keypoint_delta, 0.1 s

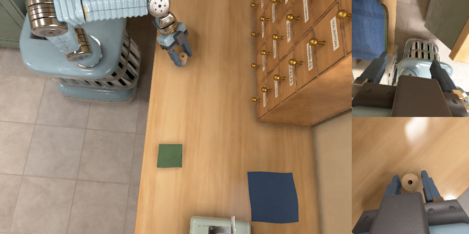R 84 833 471, 44 82 -38, -65 0 -76, 47. L 40 778 972, 0 100 0, -8 0 -100, 94. Camera 870, 7 96 28, 100 -7 0

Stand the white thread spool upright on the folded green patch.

R500500500497499496503499504 L500500500500500500500500500
